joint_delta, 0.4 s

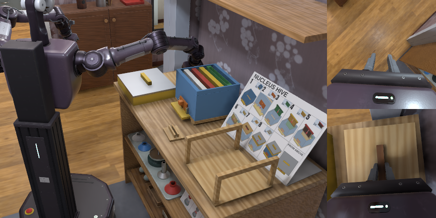R joints -47 115 9 56 -34 49 70, 519 -646 24, 38 21 -90, 47 -88 0, 19. L joints 114 17 -120 69 -56 16 127, 687 91 96, 38 -14 -92, -34 -94 0, 34. Torso joints 601. Base. Camera -1256 -645 900, 85 7 -53, 9 -100 1

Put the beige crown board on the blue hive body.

R577510461512449512477481 L501502500502500499500500 B500500500
